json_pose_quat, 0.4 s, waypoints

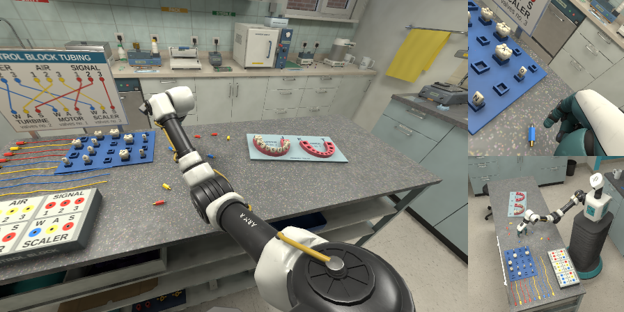R 685 -339 965, 2 8 -100, 97 -24 0, 31, tips 15 15 124, 15 79 126, 6 44 74, -10 41 65, -22 39 60. Base. Head -46 35. Camera 100 -67 1385, 51 -58 -63, -71 -70 7
{"arm": {"position": [0.685, -0.339, 0.965], "rotation": [0.028, -0.787, -0.615, -0.032], "gripper": 0.031, "thumb": [0.015, 0.015, 0.124], "index": [0.015, 0.079, 0.126], "middle": [0.006, 0.044, 0.074], "ring": [-0.010, 0.041, 0.065], "little": [-0.022, 0.039, 0.060]}, "base": [0.000, 0.000, 0.000], "head": [-0.799, 0.618]}

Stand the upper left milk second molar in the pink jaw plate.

{"arm": {"position": [0.762, -0.203, 0.956], "rotation": [0.043, -0.853, -0.515, -0.068]}}
